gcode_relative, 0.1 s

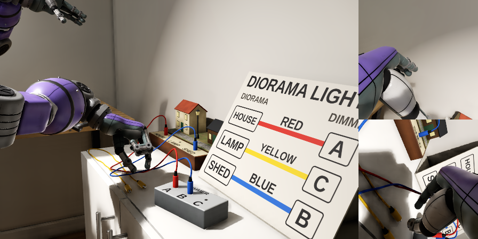R 519 -365 853, 6 -61 -79, 100 -2 8, 10, tips 16 29 124, 16 64 126, 6 43 74, -9 40 66. L 517 139 1211, 59 -54 -60, -74 -66 -13, 96, tips 15 12 123, 21 -106 124, 4 -106 125, -13 -107 122. Base. Camera 163 -1159 1159, 49 84 -22, 86 -51 0

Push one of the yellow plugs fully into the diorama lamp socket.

T1 G91 G1 X0.1 Y0.1 Z-5.5 A-0.1 B0.0 C0.3 S9.3
